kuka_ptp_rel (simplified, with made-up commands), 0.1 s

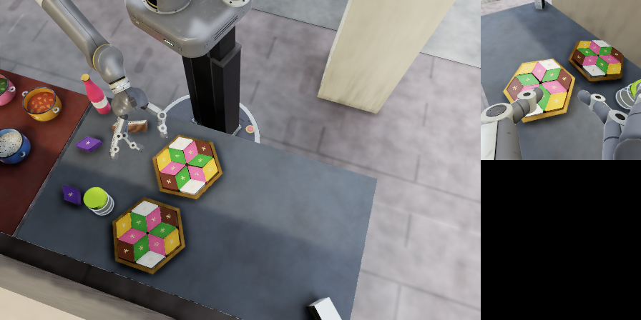R joints 62 73 36 144 -41 -16 24, 365 134 968, 26 71 -66, 94 -34 0, 62, tips 0 -44 176, 30 124 157, 0 41 178, -30 125 157. Torso joints 972. Camera 628 681 2034, -33 -23 -92, -60 80 2

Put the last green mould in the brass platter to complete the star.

PTP_REL {A1 3.22, A2 0.15, A3 2.73, A4 -0.83, A5 -2.17, A6 4.72, A7 -0.25}
GRIP(63.4)
